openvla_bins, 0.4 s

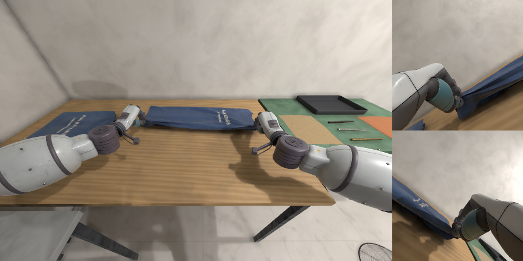R 312 -27 658, 15 8 99, -3 -100 8, 0, tips 21 47 154, 31 63 155, 5 62 155. L -285 -63 701, 7 8 99, -7 100 -7, 0, tips 23 -46 153, 30 -64 155, 6 -60 153. Base. Head 0 40. Camera 470, 0 -76 -64

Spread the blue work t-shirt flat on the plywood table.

128 151 121 129 128 128 0 128 128 128 128 128 128 128 128 128 128 152 121 130 128 128 0 128 128 128 128 128 128 128 128 128 128 128 128 128 128
